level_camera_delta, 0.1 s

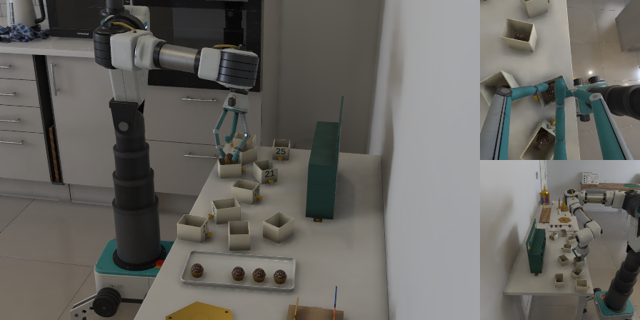R -43 818 1781, -20 91 -36, -74 10 66, 41, tips 0 -35 200, 3 2 198, 37 -21 137. Base. Camera 879, 0 42 91, 100 0 0

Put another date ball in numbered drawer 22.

R500524500500501500497t500506499i498492498m500500500 B500500500
